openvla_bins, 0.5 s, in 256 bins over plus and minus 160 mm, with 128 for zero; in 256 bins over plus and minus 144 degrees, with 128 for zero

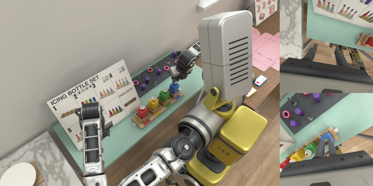R 202 -75 1081, -9 43 90, 93 -29 23, 13. L -163 190 806, -1 61 79, 74 -52 41, 57. Base. Camera 947, 0 -61 -79

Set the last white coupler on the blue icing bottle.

128 131 132 128 128 128 1 128 128 128 128 128 128 133 128 128 128
